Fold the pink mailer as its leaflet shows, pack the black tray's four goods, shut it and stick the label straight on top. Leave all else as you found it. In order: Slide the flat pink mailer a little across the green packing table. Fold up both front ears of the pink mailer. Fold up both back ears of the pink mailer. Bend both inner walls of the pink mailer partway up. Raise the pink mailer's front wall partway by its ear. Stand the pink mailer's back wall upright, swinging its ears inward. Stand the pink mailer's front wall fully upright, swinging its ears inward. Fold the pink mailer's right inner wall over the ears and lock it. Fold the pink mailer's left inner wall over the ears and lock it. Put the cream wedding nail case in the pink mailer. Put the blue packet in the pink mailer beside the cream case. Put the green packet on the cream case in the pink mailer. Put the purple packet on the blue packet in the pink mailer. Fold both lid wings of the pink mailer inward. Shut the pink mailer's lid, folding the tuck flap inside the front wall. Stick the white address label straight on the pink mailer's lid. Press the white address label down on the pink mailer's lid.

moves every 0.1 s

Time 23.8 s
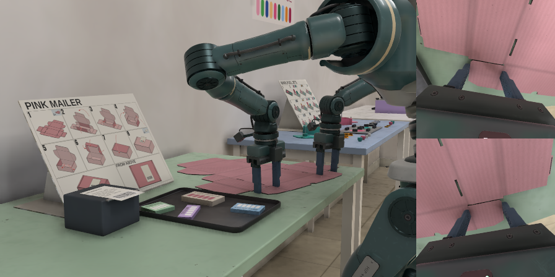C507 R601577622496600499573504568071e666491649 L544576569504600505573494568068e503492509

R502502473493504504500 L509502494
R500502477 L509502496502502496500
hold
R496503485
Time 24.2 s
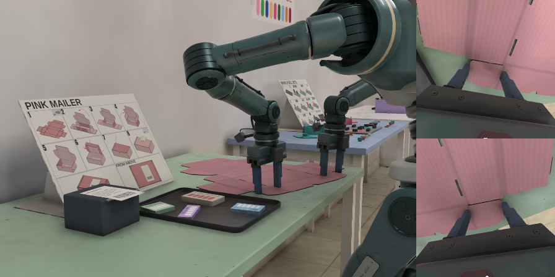C507 R603577618495600498575505566071e667492649 L545576567505600505575493566068e502491507

hold
R495502486
R495498486496501502500 L508498501501500498500
R495493485497501501500e494497501 L508493501500500499500
R493488489499500500500 L509487505500501500500
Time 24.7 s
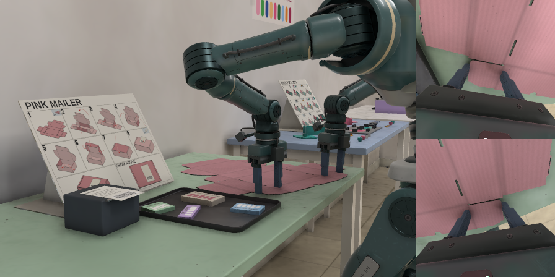C507 R603575616497600498576503565070e666492649 L545574565503600503575496566069e502491508

R492486491500500499500 L510485508499501501500
R491487491500499499500 L510486509500501501500
R491488490 L511488509501501499500
R490488489 L511489510
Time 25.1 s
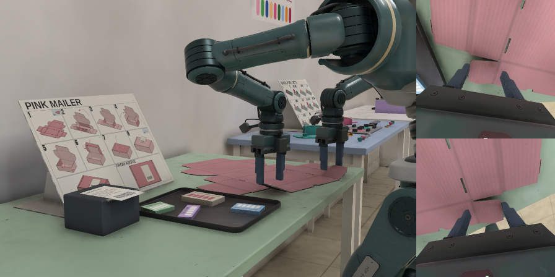C507 R602570615502600501575498566070e662489649 L546569566498600499575502566070e502489512

R489489489497500503500 L512489510
R489490489 L512490511
R489491488496500504490 L513491511504501495490e500496504
R487488487492500510500 L514488513509501490500
